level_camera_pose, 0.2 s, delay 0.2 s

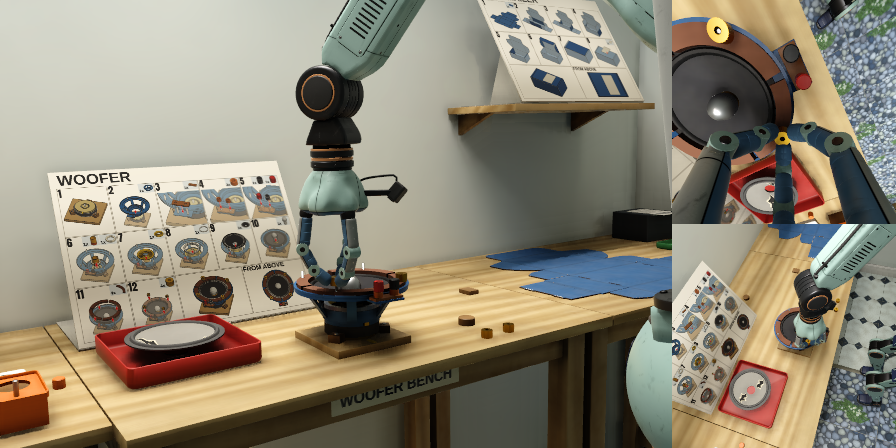R -7 202 942, 0 100 0, -48 0 -88, 11, tips 0 -15 147, 11 6 146, -11 6 146. Base. Camera 321, 0 14 99, 100 3 0
R498550486500600500452500412011t500500500i500500500m500500500 B500500500

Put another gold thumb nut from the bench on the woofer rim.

R498552485500600500442500418000t500509495i491493495m510494494
